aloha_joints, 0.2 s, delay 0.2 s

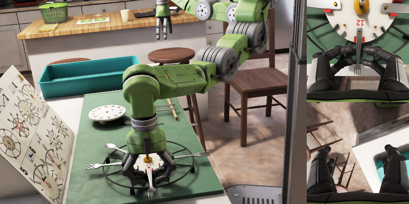R joints 32 18 64 36 105 165 -17, 516 -464 985, 0 0 -100, 0 100 0, 126, tips 18 -74 147, 18 74 147, -18 74 147, -18 -74 147. L joints 61 17 47 38 47 -129 4, 336 655 850, 0 0 -100, -95 -32 0, 21, tips 19 18 130, 18 -18 131, -18 -18 131, -18 18 131. Torso joints 685. Base. Camera 114 1389 1362, 24 -90 -37, -97 -23 -8
[1.066, 0.302, 0.823, 0.669, 0.812, -2.247, 0.069, 0.17, 0.019, 0.018, 0.130, 0.018, -0.018, 0.131, -0.018, -0.018, 0.131, -0.018, 0.018, 0.131, 0.553, 0.318, 1.115, 0.633, 1.828, 2.882, -0.296, 1.00, 0.018, -0.074, 0.147, 0.018, 0.074, 0.147, -0.018, 0.074, 0.147, -0.018, -0.074, 0.147, 0.685, 0.000, 0.000, 0.000]

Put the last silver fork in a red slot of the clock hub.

[1.054, 0.279, 0.867, 0.714, 0.889, -2.364, 0.116, 0.17, 0.019, 0.018, 0.130, 0.018, -0.019, 0.131, -0.018, -0.018, 0.131, -0.018, 0.017, 0.131, 0.553, 0.315, 1.110, 0.637, 1.850, 2.859, -0.275, 1.00, 0.018, -0.074, 0.147, 0.018, 0.074, 0.147, -0.018, 0.074, 0.147, -0.018, -0.074, 0.147, 0.688, 0.000, 0.000, 0.000]
